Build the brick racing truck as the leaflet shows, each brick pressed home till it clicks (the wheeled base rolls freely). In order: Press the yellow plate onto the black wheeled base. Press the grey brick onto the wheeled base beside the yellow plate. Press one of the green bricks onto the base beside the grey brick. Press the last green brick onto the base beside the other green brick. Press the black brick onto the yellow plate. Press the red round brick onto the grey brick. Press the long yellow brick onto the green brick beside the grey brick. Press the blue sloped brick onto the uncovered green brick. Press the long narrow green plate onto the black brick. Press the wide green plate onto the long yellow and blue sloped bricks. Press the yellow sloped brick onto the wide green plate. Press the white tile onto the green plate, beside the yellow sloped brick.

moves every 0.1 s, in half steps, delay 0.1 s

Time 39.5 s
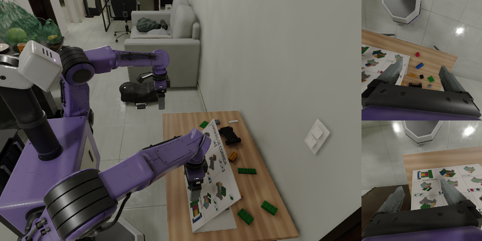C541 R515667354500600500481500598094e463584294 L480652457500600500481500598094e422577400

hold
R500496500 L500496500
R500484500e500484500 L500484500e500484500
R500466500e500466500 L500466500e500466500
R500446500e498450499 L500446500e500450500
R498432499e497440498 L498432499e497442501
R498432499e497440498 L498432499e497440501
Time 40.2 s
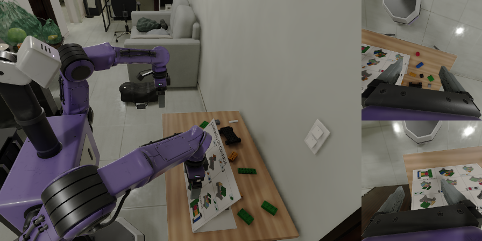C541 R515662354500600500481500598094e463578294 L480647458500600500481500598094e422571400

R500432500e498440499 L500434500e497440501
R500440500e500440500 L500440500e500440500
R500440500e500440500 L500440500e500440500
R500442500e500440500 L500440500e500440500
R500442500e500440500 L500442500e500440500
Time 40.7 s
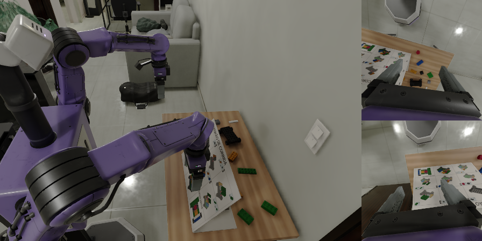C541 R515648354500600500481500598094e462566294 L480633458500600500481500598094e421560400

R500446500e502442501 L500446500e502440501
R500458500e503446502 L500458500e504446500
R500474500
L500488500
hold
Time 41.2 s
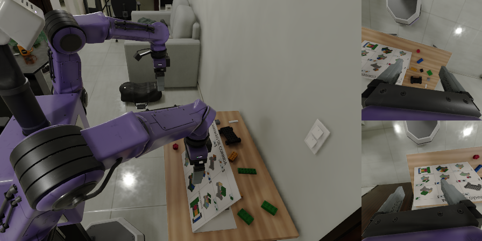C541 R515641354500600500481500598094e463558294 L480626458500600500481500598094e422551400

hold
hold
B501500502
B502500508
B504500516
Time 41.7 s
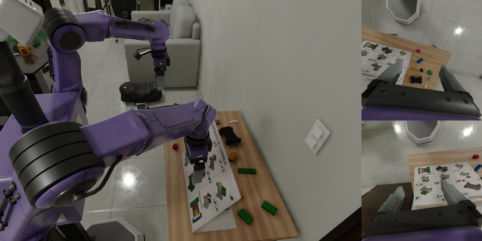C541 R515640355500600500480500598094e464557295 L479625458500600500480500598094e422551401

B506500525
R501500503 B509500532
B511500540
R501500503 L499500502 B513501547
L499500502 B514501555
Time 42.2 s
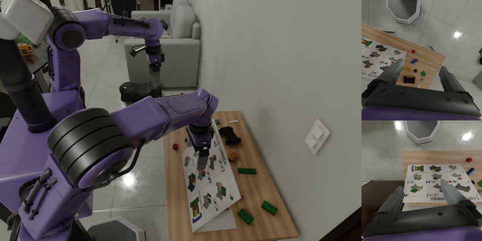C541 R519640371500600500468500595094e475557305 L471625469500600500469500595094e420551405

B516501560
R497500503 B518501565
B520501571
R500500503 L499500501 B521501576
B521502580
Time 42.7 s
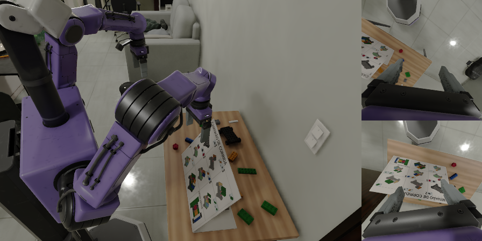C541 R519641403500600500447500585094e492557328 L450625487500600500447500585094e416551412

B522502583
L496500501 B523502585
B524502586
B524502588
B524502588
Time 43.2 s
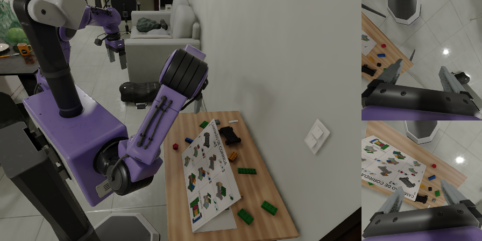C541 R509640443500600500424500564094e506557364 L417625501500600500424500565094e408551420

R498500501 B523502587
B523502586
B523502584
B522502580
B521502577
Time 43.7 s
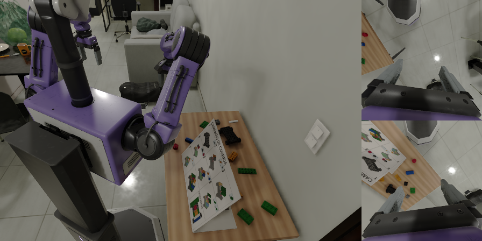C541 R488640477500600500408500538094e509557401 L382625505500600500408500538094e398551425

B520502572
B519502567
B517502561
B515501556
R502498498 L502498500 B513501549
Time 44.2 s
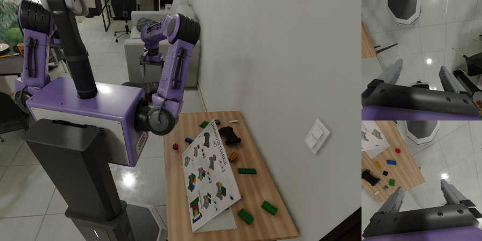C541 R462641500500600500401500514094e503557430 L353625501500600500401500514094e389551427

B511501543
B509501536
R502500498 B507501528
L502500499 B505501520
R503500497 B503501512
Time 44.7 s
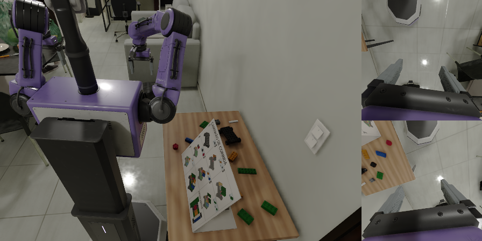C541 R451641507500600500400500503094e498557443 L342625496500600500400500503094e385551427

L504500499 B502501503
B502501495
B505501486
B509501476
R503500503 L501500504 B512500466
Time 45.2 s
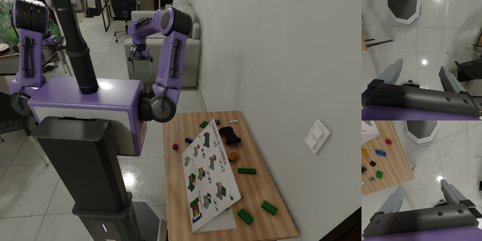C541 R454640508500600500400500506094e499557443 L345625500500600500400500506094e386551430

B515500456
L503500505 B518500448
L504498501 B521500441
L504500501 B523499433
R502500500 B525499425
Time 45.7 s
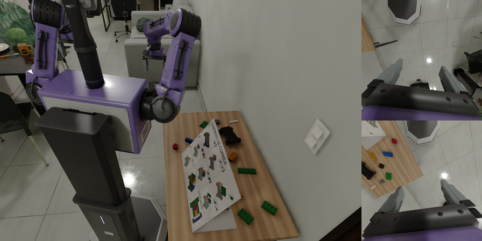C541 R475640511500600500403500523094e508557439 L367625522500600500403500523094e395551446

B527498419
B529498414
B531497410
R504500498 L504498500 B532497408
B532497406
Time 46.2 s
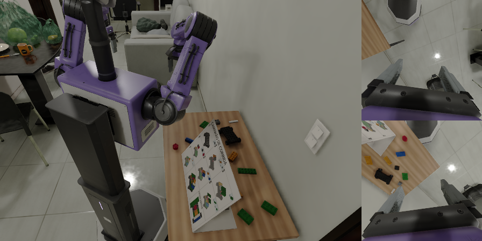C541 R514640506500600500415500552094e521557429 L414625550500600500415500552094e414551467

B533497407
B533496406
B533496408
B532496411
B531497417
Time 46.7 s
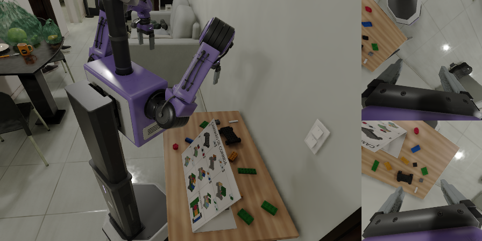C541 R549640489500600500435500576094e532557413 L468625562500600500435500576094e442551483

B529497420
R497500499 B527497425
L496500498 B525497431
B523497439
L497500500 B521498446
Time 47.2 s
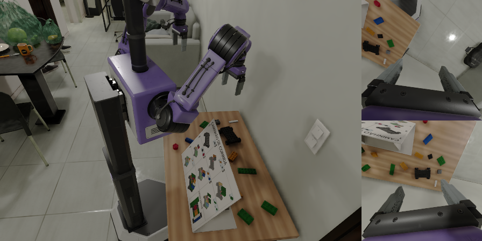C541 R572641467500600500456500590094e536557398 L512625559500600500457500590094e468551489

R499498501 B519498454
B515498462
R497498503 L496498502 B512498469
B509499477
L494498501 B506499485
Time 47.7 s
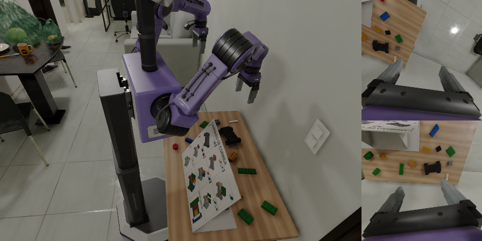C541 R581641457500600500467500594094e537557390 L532625554500600500467500594094e482551490

hold
R498500503 L496500502
hold
hold
hold
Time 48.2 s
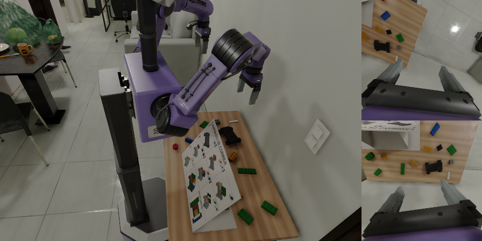C541 R581640456500600500468500595094e538557390 L532625554500600500468500595094e482551490

R501500498
hold
hold
hold
B500500500 E498502
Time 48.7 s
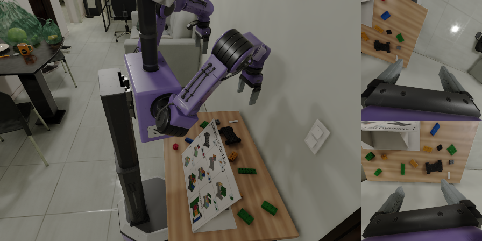C541 R581640456500600500468500595094e537557390 L533625554500600500468500595094e482551490

E485519
E463546
E442572
E435581
E448565
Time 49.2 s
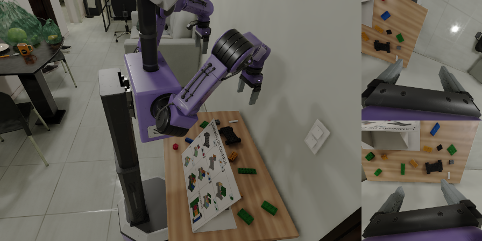C541 R581640456500600500468500595094e537557390 L533625554500600500468500595094e482551490

hold
hold
hold
hold
hold
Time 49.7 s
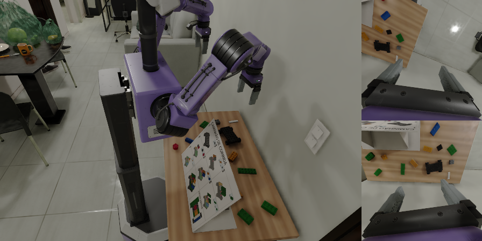C541 R581640456500600500468500595094e537557390 L533625554500600500468500595094e482551490

hold
R498504499500500500486 L501502498500502500460
R489518502499504502500 L506516496500512500460
R477540504499510504500 L514538490500528500460
R461572507498516506500 L528570482500550500500
R447598511497522508500 L539598476500570500500
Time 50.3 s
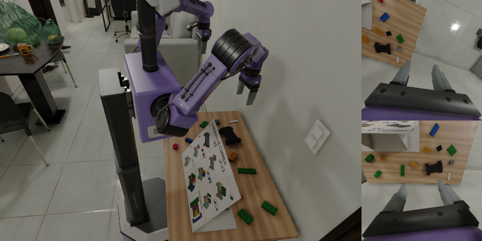C541 R577647457498600499473500596080e537558392 L535631552500600500483500599053e483551491

R438618514498526510500 L550620469500584500500e538512535
R433626514498528512500 L553632466500592500500e548516543
R434630512498528512500 L553638464500594500500e555522548
R432632512498528510500 L553640464501594498500e561528554
R434634512500526511500 L553642466501592498500e567536556
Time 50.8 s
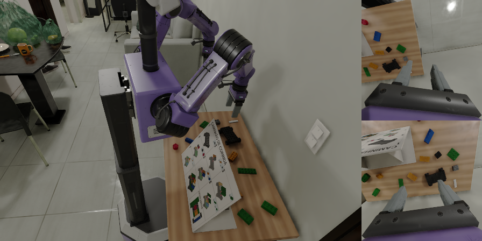C541 R565671459491600499491501600080e540561402 L545657546499600500542500591048e492554499

R436634513501526509500 L550642467499590497500e570544559
R441636510501524509500 L548644468499588497500
R447636511501522509500 L548646468501584498500
R452640508501518509500 L544646471501578498500
R459640508502516507500e536588564 L542648473501570498500
